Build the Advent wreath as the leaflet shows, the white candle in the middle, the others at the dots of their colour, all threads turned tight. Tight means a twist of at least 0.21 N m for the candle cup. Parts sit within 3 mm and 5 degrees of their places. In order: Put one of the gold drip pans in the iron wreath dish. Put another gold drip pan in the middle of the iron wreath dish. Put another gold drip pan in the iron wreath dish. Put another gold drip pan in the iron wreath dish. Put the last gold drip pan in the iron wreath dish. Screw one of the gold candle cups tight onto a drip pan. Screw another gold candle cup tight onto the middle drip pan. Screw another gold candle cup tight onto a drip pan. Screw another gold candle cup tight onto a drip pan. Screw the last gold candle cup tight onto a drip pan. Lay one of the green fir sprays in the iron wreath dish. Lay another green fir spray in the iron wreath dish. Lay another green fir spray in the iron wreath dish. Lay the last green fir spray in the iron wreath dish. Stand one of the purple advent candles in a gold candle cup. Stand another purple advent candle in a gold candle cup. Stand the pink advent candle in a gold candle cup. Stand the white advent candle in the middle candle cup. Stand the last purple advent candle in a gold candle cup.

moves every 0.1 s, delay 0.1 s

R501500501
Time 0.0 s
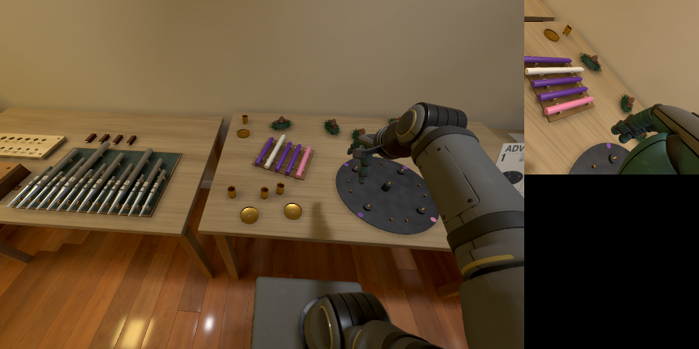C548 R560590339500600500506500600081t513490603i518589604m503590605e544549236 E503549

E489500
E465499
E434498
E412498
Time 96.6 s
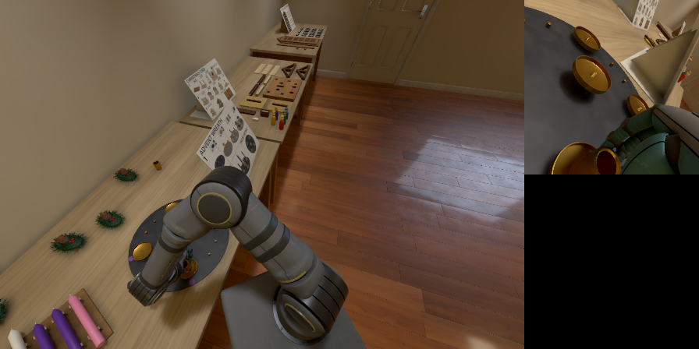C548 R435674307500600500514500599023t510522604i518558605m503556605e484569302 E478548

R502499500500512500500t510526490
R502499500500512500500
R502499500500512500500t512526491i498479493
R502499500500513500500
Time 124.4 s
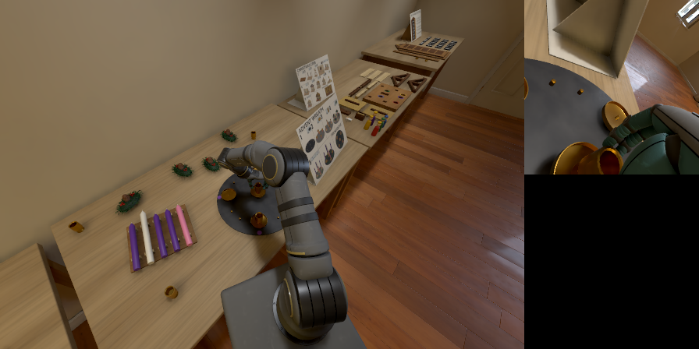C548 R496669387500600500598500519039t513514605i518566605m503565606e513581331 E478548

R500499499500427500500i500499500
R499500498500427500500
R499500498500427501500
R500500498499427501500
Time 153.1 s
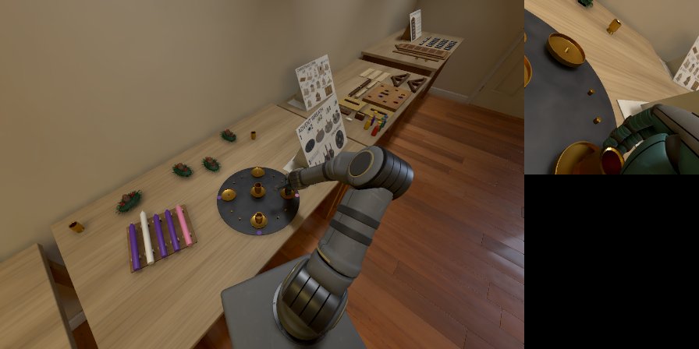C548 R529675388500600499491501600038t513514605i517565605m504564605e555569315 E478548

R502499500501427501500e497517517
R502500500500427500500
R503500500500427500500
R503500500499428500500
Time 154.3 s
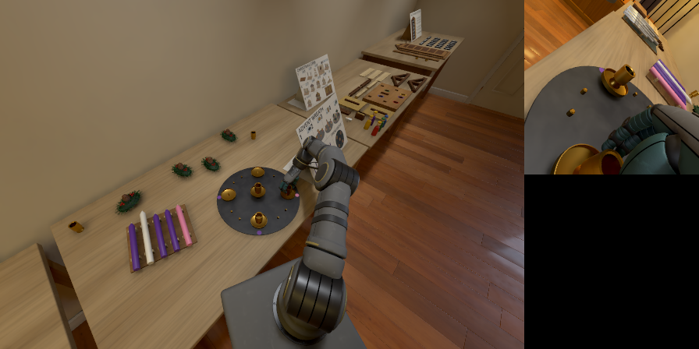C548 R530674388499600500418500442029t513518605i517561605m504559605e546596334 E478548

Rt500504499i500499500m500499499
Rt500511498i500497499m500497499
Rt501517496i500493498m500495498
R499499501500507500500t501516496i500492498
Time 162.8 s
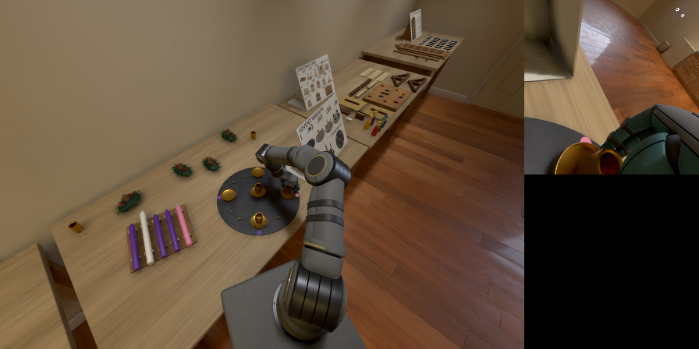C548 R530674388500600500594500465025t515520605i518557605m504558605e539591334 E478548

R500499499500504500500t500499500i500502500m500502500
R500500500500487500500t500499500i500502500m500503500
R500500500500472500500t499496500i500505500m500505500
R501500500500455500500t498496499i500505500
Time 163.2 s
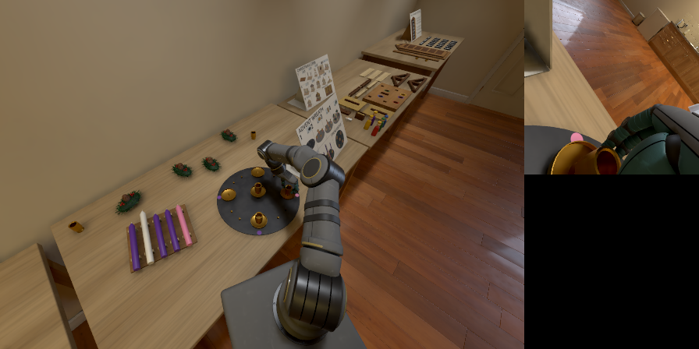C548 R530674388500600500588500453030t515518605i518560605m504560605e538593335 E478548

R501499500500442500500i500503500m500503500e519468482
R500499500501433500500
R499499499500429500500
R499499499500427500500t499500500
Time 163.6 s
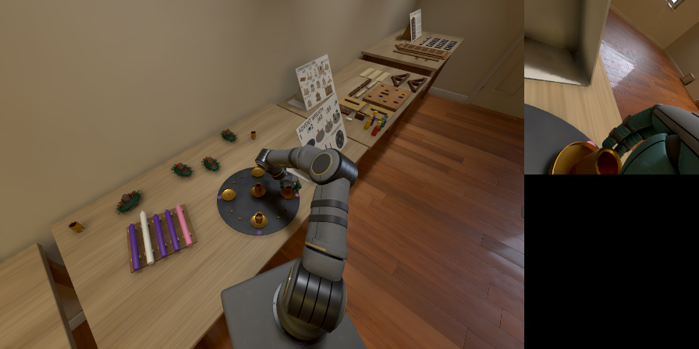C548 R530674388500600500600500506038t514514604i518564605m504564605e543584331 E478548

R499500499500427500500i499500500e528470468
R500500499500427500500
R500500498500427501500
R500500498500427501500e527486471
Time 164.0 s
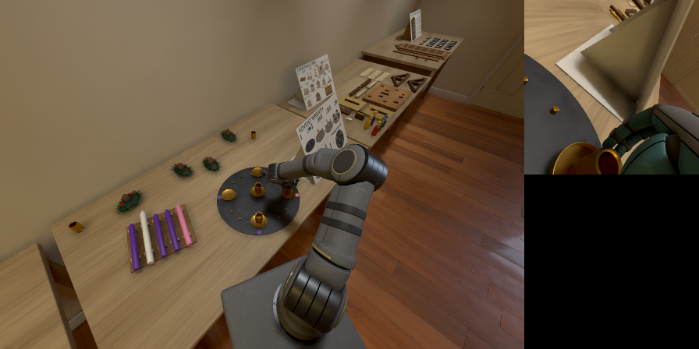C548 R530674389500600500565500576038t513514604i518564605m504564605e551574321 E478548

R500500498500427501500
R500500499500428501500
R500499501501428501500
R500498502501428501500
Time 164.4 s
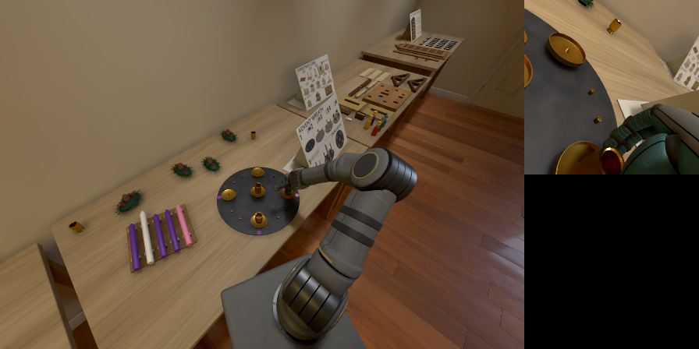C548 R529675388500600499491501600038t513514604i517564605m504564605e557570314 E478548

R501497501501427501500
R502498500500427501500
R503499499500427500500
R503501499499428500500
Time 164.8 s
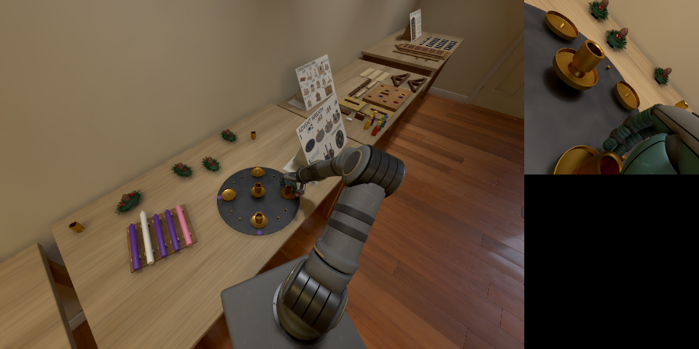C548 R529674388500600501423499564038t513514604i517564605m504564605e553572318 E478548

R503501500500428499500
R502501501500428499500
R502500501500430499500t500502500i500498500m499498500
R501500501499445500500t500505500i500496500m499495500
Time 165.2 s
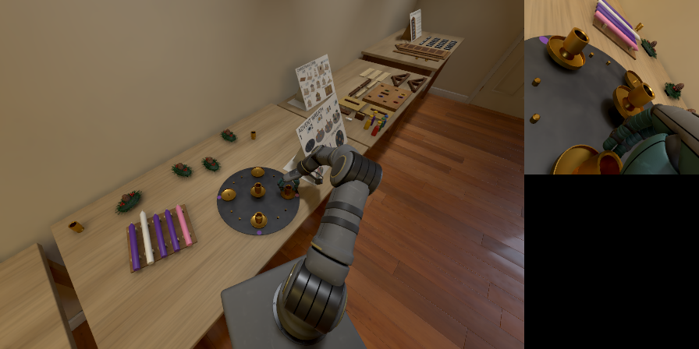C548 R529674388499600501401500489038t513514604i517564605m504564605e552585328 E478548

R501500501499463500500
R500500501499480500500t500504500i500496500m500495500
Rt500503500i500496500m500496500
Rt500499500
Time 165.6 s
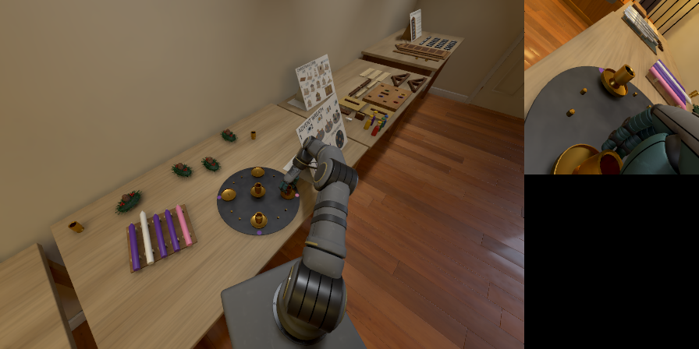C548 R530674387499600500418499442029t513518604i517560605m503559605e546596334 E478548

Rt500502500i501500500m500499500
Rt500508498i500497499m500498499
Rt501515496i500493498m501496498
R500500501500508500500t501522493i499488496m501493497
R499500500500521500500t502525492i499486496m501491497
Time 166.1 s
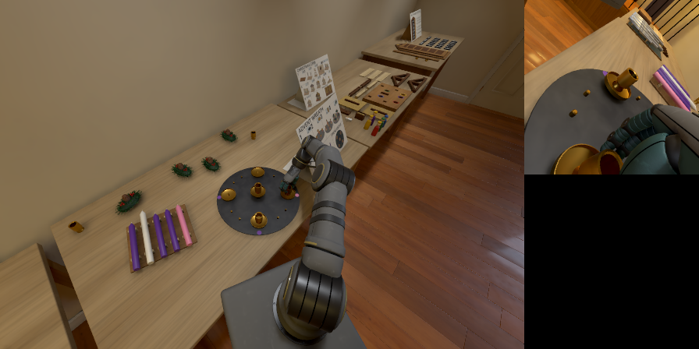C548 R530674388500600499420499440025t513520604i518557605m503558605e545597334 E478548

R499499500500537500500t501519495i500489497m500492498e515470485
R499499500500553500500t500517496i500490498m500493498
R499499501500564500500t500518495
R500499501500570500500t500517495i499491498
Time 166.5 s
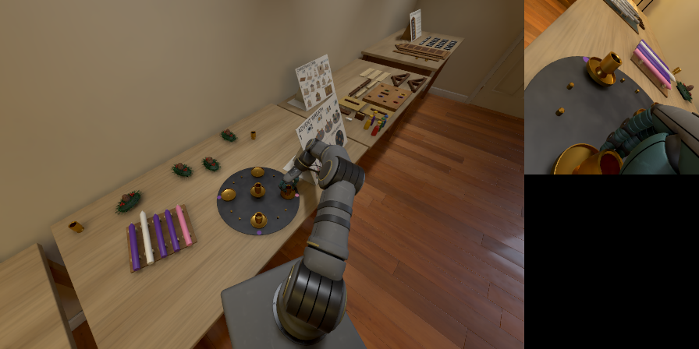C548 R530674388500600500405500468024t514520604i518556604m504557605e549590331 E478548

R500499501500572500500t500519495i499491497
R500500501500573500500
R501500501499573500500t501521494i499490497m500493498
R502500501499573500500
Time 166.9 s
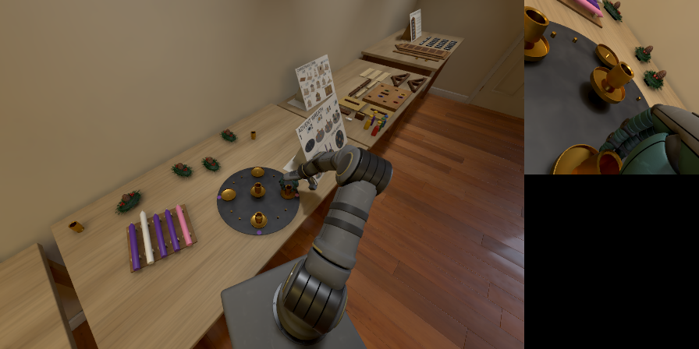C548 R529674388499600500410499543024t514520604i518555605m504557605e553576321 E478548

R502500500499573499500t501520494i499492498m500494498
R502500499499573499500t500519495
R502500498499572499500t500518495i500493498m500495498
R503500498499572499500t500516496e506513508
